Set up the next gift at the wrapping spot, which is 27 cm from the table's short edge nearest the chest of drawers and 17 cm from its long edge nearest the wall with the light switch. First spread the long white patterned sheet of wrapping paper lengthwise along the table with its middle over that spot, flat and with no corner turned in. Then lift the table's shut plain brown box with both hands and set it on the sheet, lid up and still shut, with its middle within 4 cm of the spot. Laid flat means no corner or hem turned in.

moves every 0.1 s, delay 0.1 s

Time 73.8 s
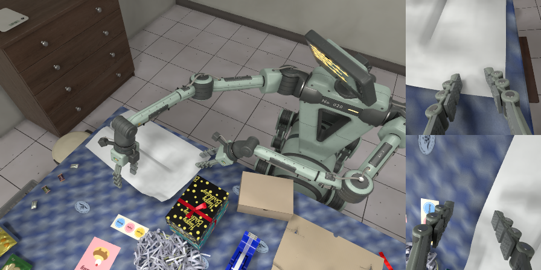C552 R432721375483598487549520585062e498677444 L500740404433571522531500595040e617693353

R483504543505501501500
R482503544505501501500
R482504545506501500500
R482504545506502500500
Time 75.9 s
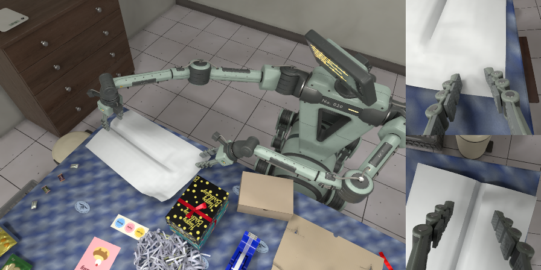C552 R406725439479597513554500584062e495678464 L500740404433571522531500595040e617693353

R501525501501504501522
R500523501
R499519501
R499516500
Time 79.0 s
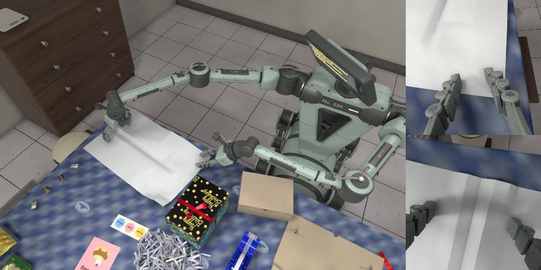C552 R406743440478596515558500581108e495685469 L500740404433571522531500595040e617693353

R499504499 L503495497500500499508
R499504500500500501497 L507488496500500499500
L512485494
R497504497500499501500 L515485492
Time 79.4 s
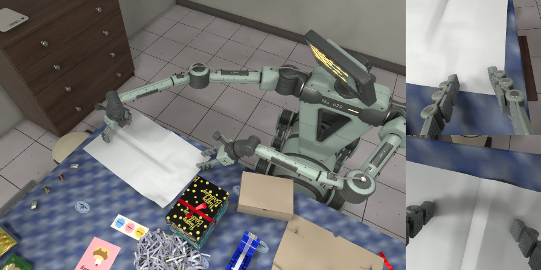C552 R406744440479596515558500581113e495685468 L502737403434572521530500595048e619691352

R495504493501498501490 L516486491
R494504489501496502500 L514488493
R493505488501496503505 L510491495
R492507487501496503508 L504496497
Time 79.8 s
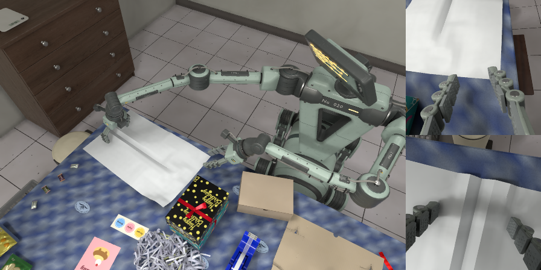C552 R405743438477596516556499583104e495685465 L509730400434572521530500595048e624688346

R492507486501495504500 L500500499
R492507488501496504500
R494503492500497503497
hold
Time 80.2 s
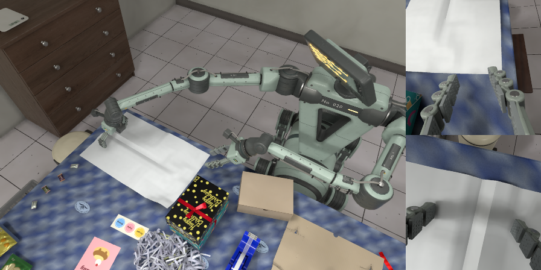C552 R402744433472594517551499586114e495685461 L510729399434572521530500595048e625687346

R498504497
R498504498500500501490
hold
R499505499499500500505
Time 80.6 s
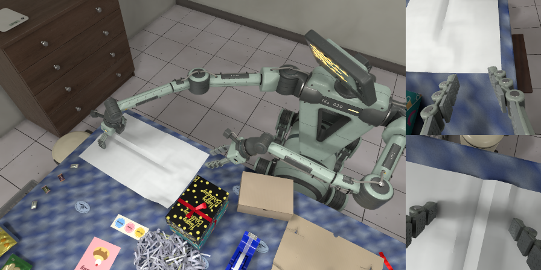C552 R401743432471594518550499587109e495685460 L510729399434572521530500595048e625687346

R498508501499500500508 L499502500
hold
R499506500500500500500
hold
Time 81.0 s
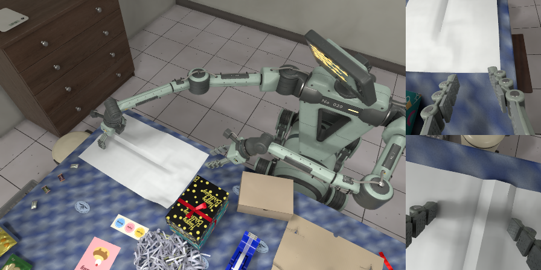C552 R401744432471594517550500587114e495685460 L510730399434572521530500595048e625687346

hold
hold
hold
hold
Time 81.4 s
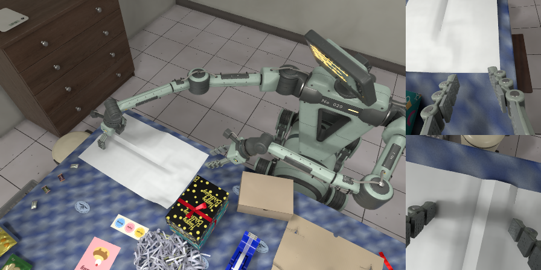C552 R401744432471594517550500587112e495685460 L510729399434572521530500595048e625687346

hold
hold
R500500500 L505497497501500502503
R500496500 L511493494502500505503
R502488499 L521486488503500510503
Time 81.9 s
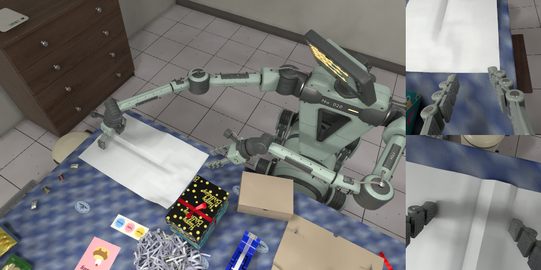C552 R401744432471594517550500587112e495685460 L511729399433571521530500595048e627687345

R505479497 L530481484504500513503
R511473494 L537480480505500514500
R518473491 L540482479505500513500
R527476487498498499500 L545489476504499511500e562515481
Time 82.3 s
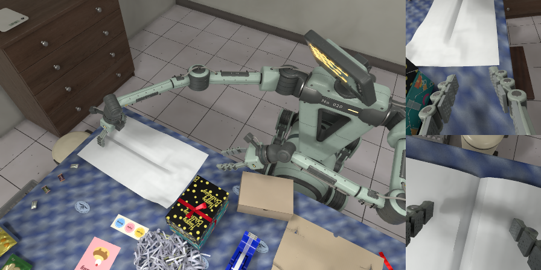C552 R404736431471594517550500587112e495682463 L524721392422557524530500595051e645692335

R535480483495496498460 L549495474503498508500e564512486
R543487479492495496460 L552500473502498506500e568511491
R549493477491493495460 L553502473501497505500e571508496
R552497476489492494500 L553503473501497505500e573503502
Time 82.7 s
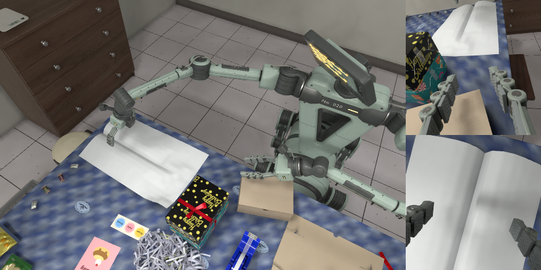C552 R419727424472596509545505589112e496681477 L545718382414545524527500596051e674698329

R553498475488491494500 L553503473502498505500e573499509
R553498474489491493500 L553503472502498505500e574492515
R553497474489491493500 L552503472502497505500e572483520
R550497476489492494500 L548503474501497504500e562482524
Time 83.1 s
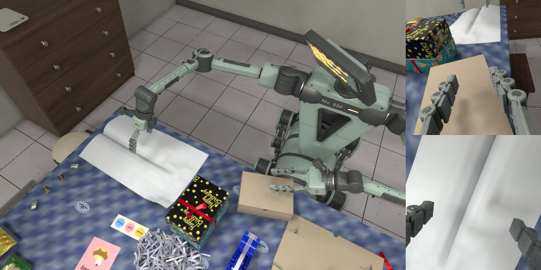C552 R442725414479597491535516592112e499683490 L569719370409537521523500597051e706698333

R546498478490493494500 L543503477501498504500e554490527
R546498478490492494460 L535509481501498503500e544504527
R549498476489491494460 L526518484501498502500e530514523
R551497475488492494460 L514525491e514515513
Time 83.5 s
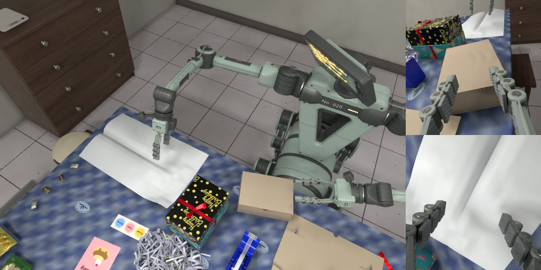C552 R463724404488596475525528593077e501684497 L588721361406530518519500598051e730695345

R550497476489492494460 L504530496500500501500e502516505
R540497480491493495460 L499526499
R527498486494495496460 L499519500
R514499492497497497460 L500511500
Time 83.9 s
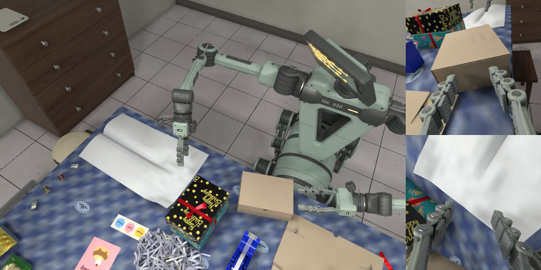C552 R484723395499592460517540590054e503684501 L591732359406528518519500598051e733701349

R505500497498499499460
hold
R500500500
hold
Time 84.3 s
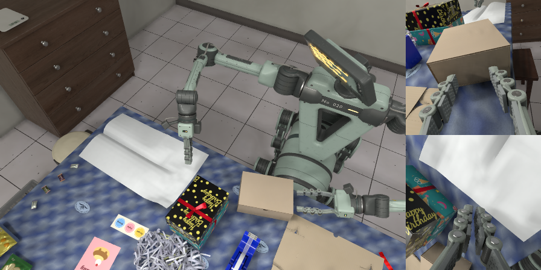C552 R487722394501590457516543589000e503685502 L591735359406529518518500598051e733703349

hold
hold
R500498500 L500499500
hold
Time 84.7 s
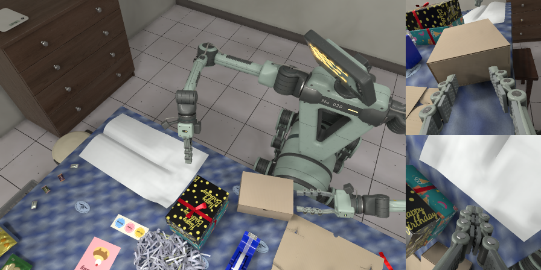C552 R487722393502590457516542589000e503685502 L591735359406529518518500598051e733703349

hold
hold
R507501497
R516502492
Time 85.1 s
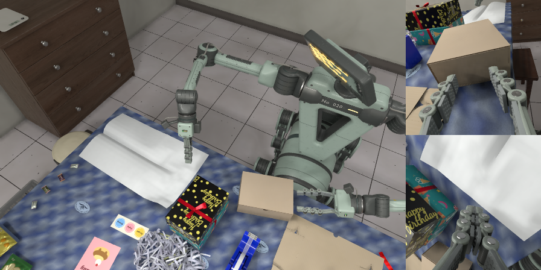C552 R488722393502590457516543589000e503684502 L591735359406529518518500598051e733703349

R528504485
R538506480
R545507477
R546507476
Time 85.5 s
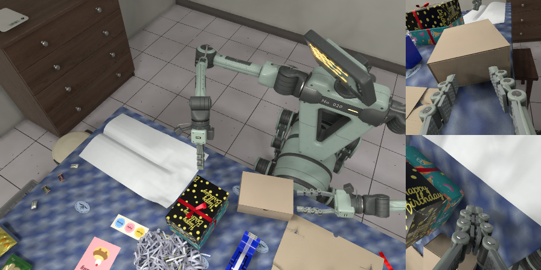C552 R502724387501590457516542589000e502684498 L591735359406529518518500598051e733702349

R543508477500500499500
R540510478e491495471 Le501500500
R537511479
R532510481
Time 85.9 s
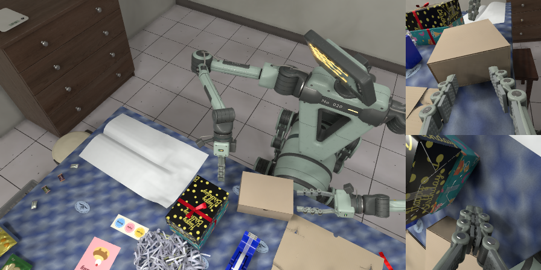C552 R521728377502590457516542589000e498683486 L591735359406529518518500598051e733702349

R523509486
R515505491
R507502496
hold
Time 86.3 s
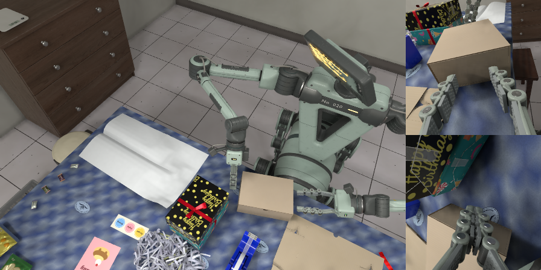C552 R530731372502590457516542589000e496682477 L591735359406529518518500598051e733702349

R500500500
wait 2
R503500499 L498500500
R506500499 L496501500
R507500499 L494502500
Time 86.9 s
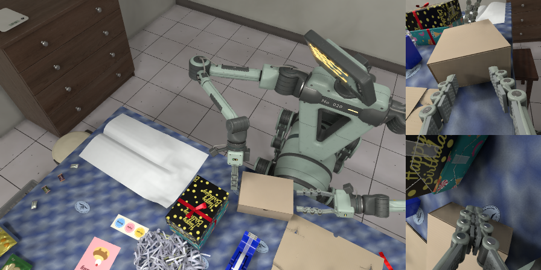C552 R531731371502590457516542589000e496682476 L591735359406529518518500598051e733703349

R507500499 L493502501
L493502501
L495502500500499499500
R500500500
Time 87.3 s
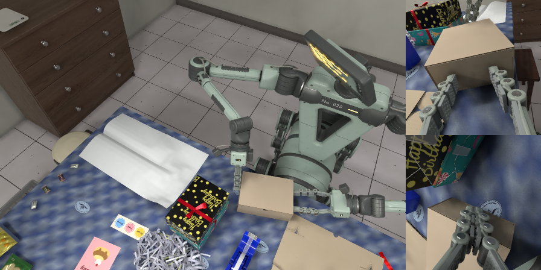C552 R533731371502590457516542589000e496682474 L588736359406529517518500598051e729701346

L500499500500500500500
hold
L500500500
R500501500
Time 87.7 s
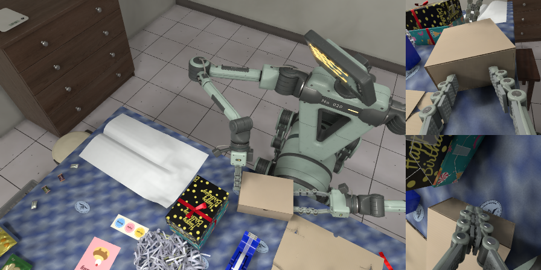C552 R533731371502590457516542589000e496682474 L588736359406529517518500598051e729701346

R502501500 L498500501
R504501499 L496500501
R505500498 L495500501
R507500498501499500500 L494499502500500500497
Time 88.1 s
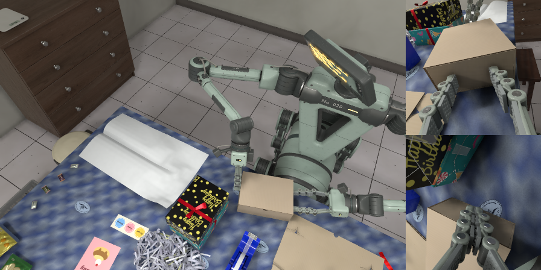C552 R533731371501590457517542589000e496682474 L587736359406529517518500598052e728700345

R507500498 L495499502500500500508
R506500499
R506500499 L497500501
R506500499499499498500
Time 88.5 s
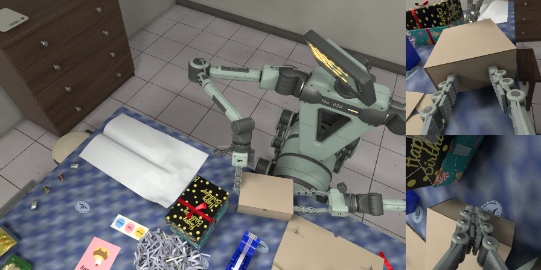C552 R533731371500591458516542590000e495682473 L587736360406530516517500599050e727698344

hold
hold
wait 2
R505498500 L496497501
R505495500 L496494502500501500500
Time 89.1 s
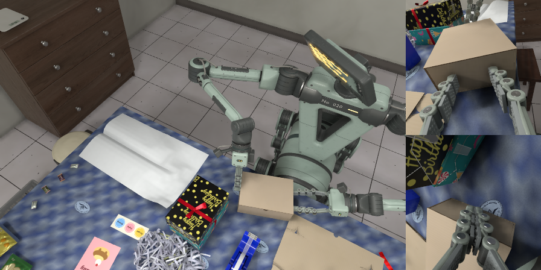C552 R533731371500591458517542589000e495682473 L587736360406530516517500599050e727698344

R505491501 L496490502500502500500
R505486503500500499500 L496487503
R505484506500501499500 L495484504500503500500
R505485508500502498500 L494485504500504501500
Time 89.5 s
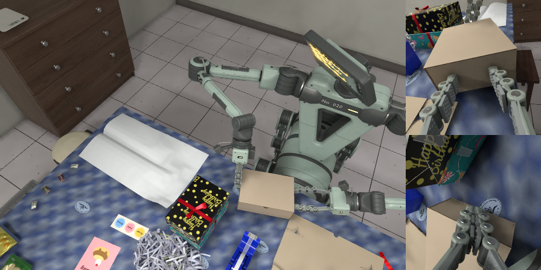C552 R533726372499591458517542589000e496681473 L587731360406530518519500598050e727697344

R505489507500502498500 L495489505
R505493504 L496492503500502500500
R505496501 L496495502
hold
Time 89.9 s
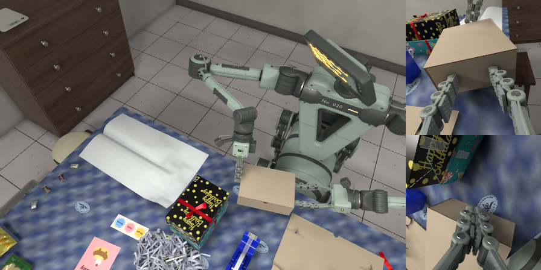C552 R533722375498591458521542588000e496680476 L586727361407530521522500598050e727697344

hold
hold
R501499503499500499500 L492499503500502501500
R496498507499501499500 L487497505500503501500
R489496513499503498500 L479494510500504500500
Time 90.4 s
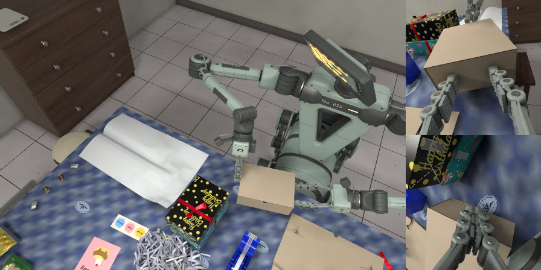C552 R533722376498591458521542588000e496680477 L585727361407529522523500597050e727698343

R483493519500505498500 L471492512500506500500
R478492522500505499500 L466491514500507500500
R477492522500505499500 L465493516500506501500
R474494522499504499500 L463495518500505501500
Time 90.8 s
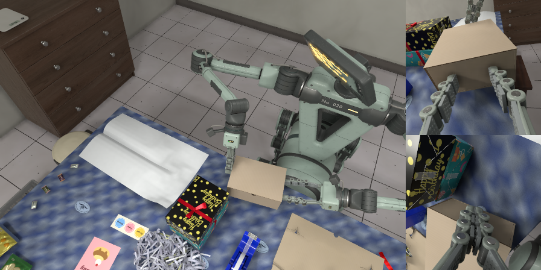C552 R524719383495590458528542586000e498682487 L575724365409529529530500595050e715698337

R472497522499503499500 L462495520500504500500
R469499520 L461496521
R467499519500500499500 L460497523e450492490
R467500519 L460498523500502500500e453515496
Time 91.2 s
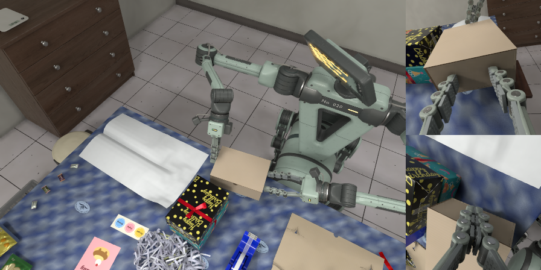C552 R509718393493590457532542585000e503684500 L560722372410529533534500594050e697693330

R467500519 L460498523e455526500
R467500519 L460498523e455524503
R466501519499500499500 L460499524e453521506
R466501518 L459499523e453517508
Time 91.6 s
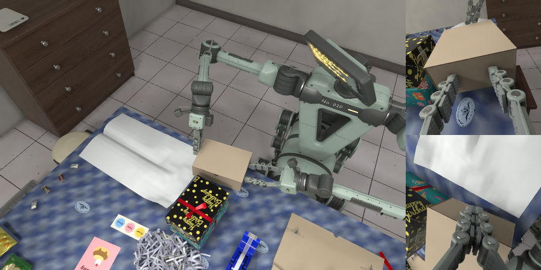C552 R491718402493590458533542585000e508686510 L542721381411530534535500593050e673703330

R466501516 L459499522e453515511
R465500512500498500500 L459499520500500501500e456514513
R464500509500497500500 L459500519500498501500e457512515
R463501507500497500500 L458500517500498500500e457512518
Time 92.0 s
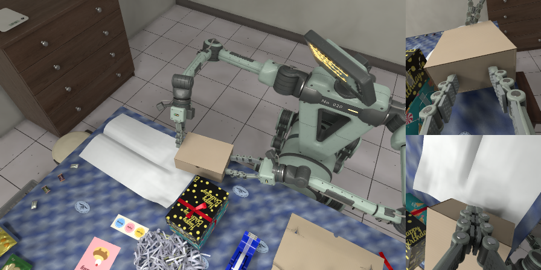C552 R476718409493590458533542585000e509686511 L527721388410529533535500594050e660708333

R462502506499497500500 L458500517500498500500e458511520
R462503505499496499500 L458500516500498500500e459507521
R463502505 L459501516500498501500e461505522
R464502503500497500500 L460502515500498501500e464501522
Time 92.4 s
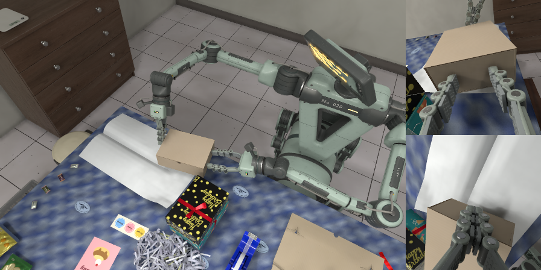C552 R458719412496590458529542586000e506685507 L510721393409530529531500595050e642713340

R465503503500497500500 L460503513e465499523
R466504502499497500500 L461503512500499500500e466496523
R467504501499497500500 L462503512500499500500e467494524
R467504502 L462502512500499500500e467492526
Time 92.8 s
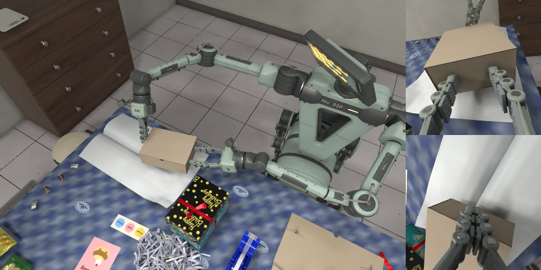C552 R441720414497590457526542587000e502684499 L493723397408529526528500596050e628713349

R468504501500498500500 L463503512500499500500e469491527
R472506501500498500500 L467506512500499501500e473491525
R478509500500498500500 L472508510e478491522
R485511500 L479510508500500500500
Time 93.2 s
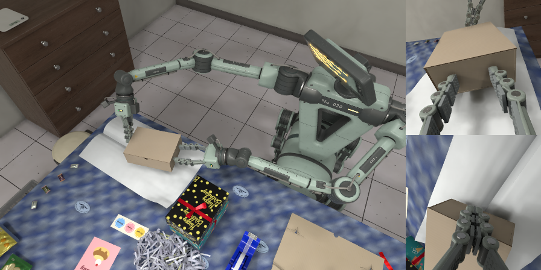C552 R425723416498590457524542588000e497682485 L477725401407529524525500597050e614710361

R492512499 L485511507
R498512498 L491511506
R501511497 L494510505
R503509496 L496510505
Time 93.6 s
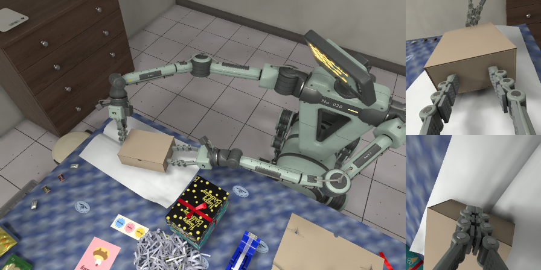C552 R420728417497590457524542588000e497683482 L473729402407530523524500597050e611710364

R504509496 L497509505
R505508496 L497508504
R504508496 L497507504
R505507496 L497506505
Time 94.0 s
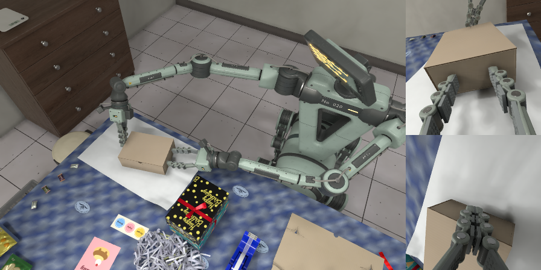C552 R420731417497590457524542588000e497684482 L472734402407529523524500597050e611712365

R504508496 L497505505500501500500
L497502504
hold
hold
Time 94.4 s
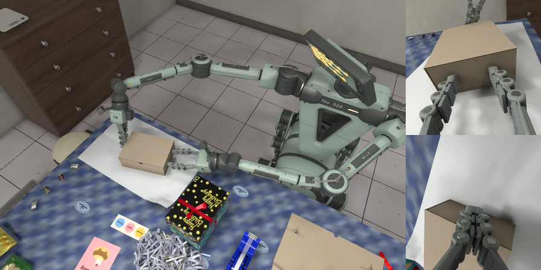C552 R420733417497590457523542588000e497684482 L472735402407529523524500597050e611713366

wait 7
R503503497 L498500504
R502502497 L499499504
R499501498 L503499503
R495498499 L507498502500501500510
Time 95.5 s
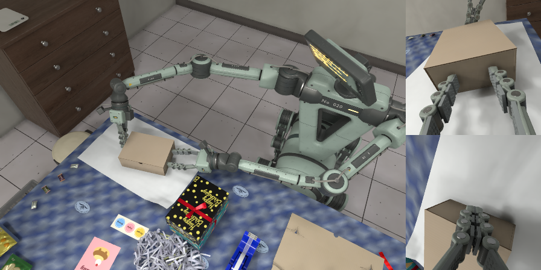C552 R420733417498590457523542588000e497684482 L473735402407529523524500597050e611713366

R491492502 L512496498
R490486505500500500540 L518493496500500500540
R494477506500500500540 L525490496500500500540
R499470509500500500540 L529486495500500500540e523508479
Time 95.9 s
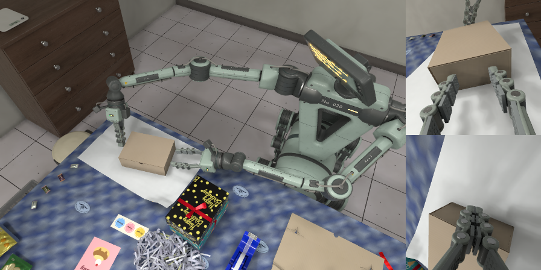C552 R417730417499590457523542588000e496683476 L478733402407529524525500597050e616716362

R504467512500500501540e502487510 L532483496500500500540e524505478
R508468514500500501540 L534482497500501500540
R511469516500500500540 L535482497500501500533
R514470517500500499540 L535482496
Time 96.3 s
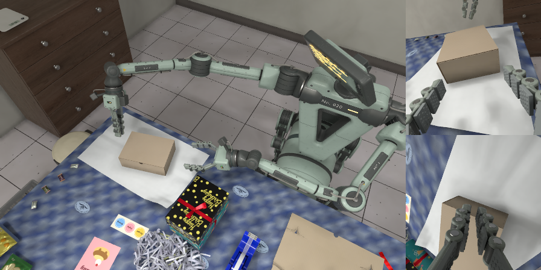C552 R418716422498590457523542588016e496678479 L492726400407529524525500597097e626720354

R515472517500500500540 L534483497
R514474517500500500540 L532484497
R510480513500500499540 L525487498
R507487508500500499540 L516492499e511497492
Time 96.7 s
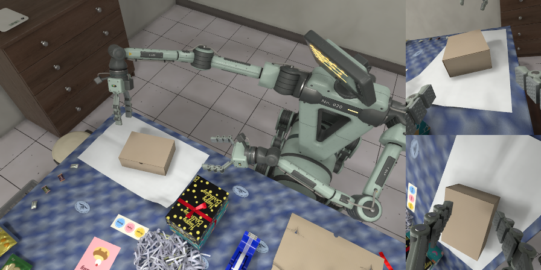C552 R424703430498590457523542588073e498678487 L507719399407529524525501597116e637721347

R504494503500500500530 L507497500e505497496
L502499500e502498498
Le500499500
hold
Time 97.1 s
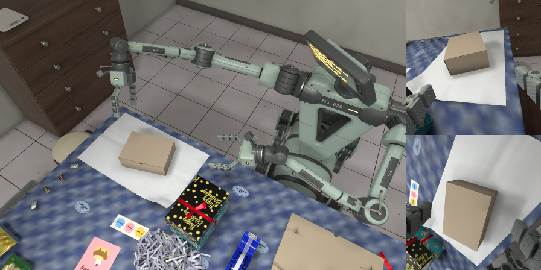C552 R426699432498590457523542588116e499678489 L511717399407529524525500597116e640720345

R501501499500500500460 L500500500
R505503491502501499460
R510505480504502499460
R518507466507503499500
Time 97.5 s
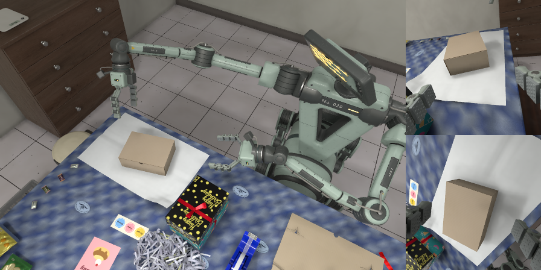C552 R427700431498591458524541588116e499678489 L511717399407529524525500597116e640720345

R524510457509504498500
R526511453509504498460
R526511453509505498460
R526511453510505498460
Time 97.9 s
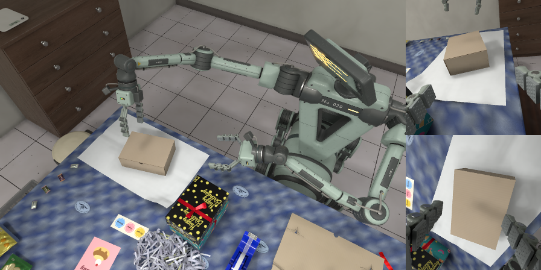C552 R436704413498595470530530591085e498677484 L511717399407529524525500597116e640720345

R527511453510504498460
R526511453509504498500
R526511453509505498500
R526511453509505498500e501490455
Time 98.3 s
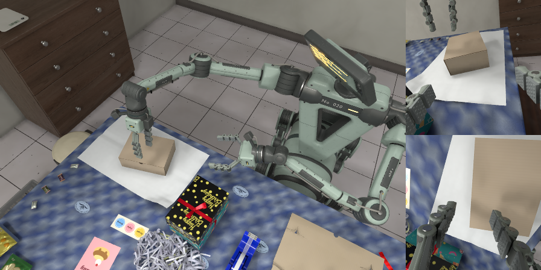C552 R448709393498599485537515592049e496675469 L511717399407529524525500597116e640720345

R526511454509505498500
R523513460507504499500
R520518466505502499500
R515522473
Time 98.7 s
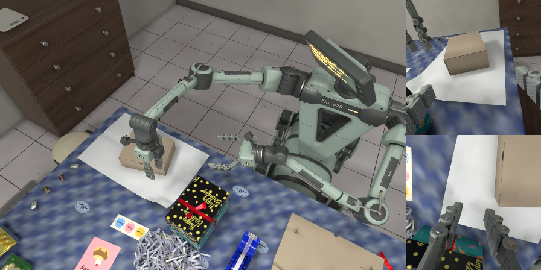C552 R460714374500600498544501590036e497672449 L511717399407529524525500597116e640720345

R513524479500500500500
R510525486
R506525490
R503525495
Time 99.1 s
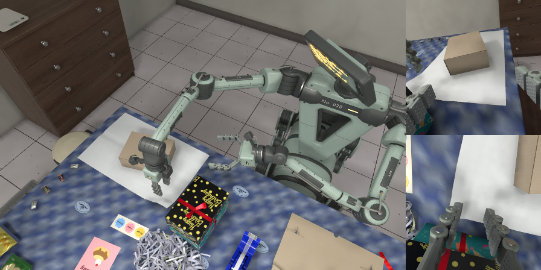C552 R466725364500600501544499590036e499675442 L511717399407529524525500597116e640720345

R501523499
R500519500
R500515500
R500513500
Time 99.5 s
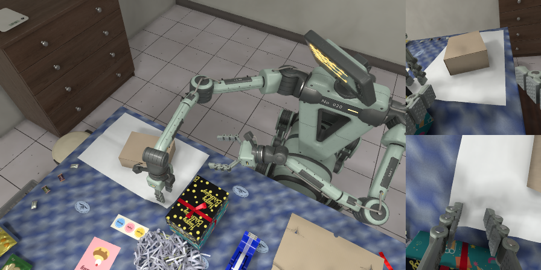C552 R467735363500600500544500590036e498679442 L511717399407529524525500597116e640720345

R500512501500500500506
R500509501
R500507500500500500511
R499504500
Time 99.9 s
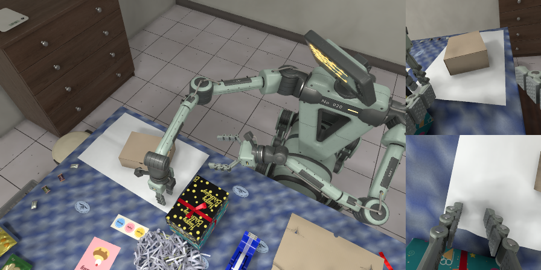C552 R467740363500600500544500590037e498681442 L511717399407529524525500597116e640720345

hold
R500503500
hold
hold
